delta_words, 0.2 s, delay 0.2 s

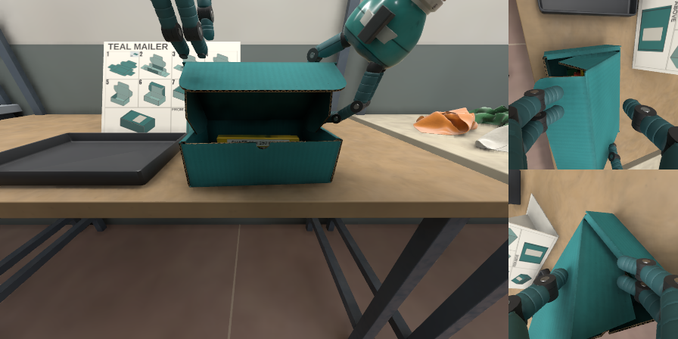R 117 35 329, -40 78 48, 59 62 -51, 52, tips 0 -36 145, 12 33 147, -12 33 146. L -72 -53 282, 4 93 35, 7 -35 93, 63, tips 0 41 146, 12 -39 147, -12 -39 147. Base. Head 0 28. Camera 963, 0 47 88, 100 0 0

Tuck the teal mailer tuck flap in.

R right 0 close 3t500502500i500500500m500499500 L right 65 down 39 near 9 tipnear 7 ccw 7 tipleft 1 close 1t500499500i500500500m500500500
